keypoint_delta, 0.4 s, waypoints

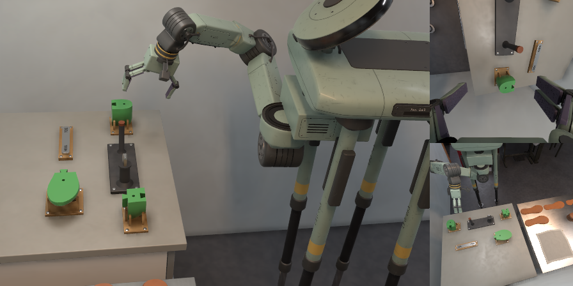R -115 886 1465, -34 93 12, -93 -31 -21, 120. Base. Camera 1072, 5 58 81, 100 -9 0

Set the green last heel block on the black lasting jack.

R499499499502499501501501501 B529460500
